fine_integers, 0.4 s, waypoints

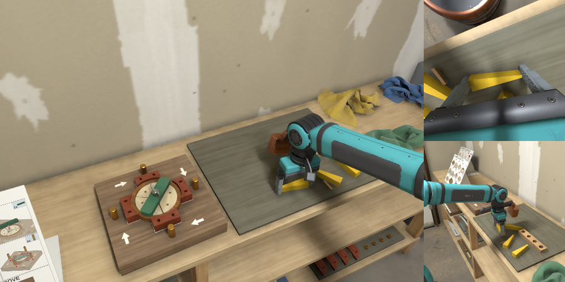R 457 206 893, 0 0 -100, -19 98 0, 99. Camera -212 538 1710, 74 -8 -67, -11 -99 -1
45696,20588,89262,-3016,31258,-28,9870

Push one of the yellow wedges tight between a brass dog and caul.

45782,21079,93375,-3289,31246,-33,8873
